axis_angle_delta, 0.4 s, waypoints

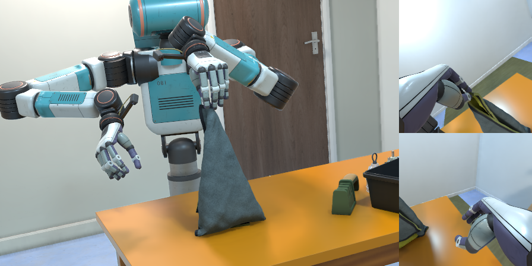R 539 -122 154, 32 52 -79, 85 -53 0, 40, tips 15 20 122, 21 75 123, 4 75 123, -12 76 120, -28 77 107. L 664 90 314, 27 9 -96, -91 -29 -28, 0, tips 15 -43 122, 22 -53 121, 4 -49 123, -12 -48 120, -28 -50 106. Camera 1951 50 507, -98 1 -20, 3 99 -10

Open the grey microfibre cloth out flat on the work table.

right position: 0.6 1.0 -0.8; rotation: 0.01 0.00 1.00 3.0; gripper: 4.1; thumb: 0.0 0.0 0.0; index: 0.0 0.0 0.0; middle: 0.0 0.0 0.0; ring: 0.0 0.0 0.0; little: 0.0 0.0 0.0
left position: -0.6 0.0 0.0; thumb: 0.7 -4.0 -2.7; index: -0.4 2.1 -1.1; middle: 0.1 1.3 -0.7; little: 0.0 0.0 0.0
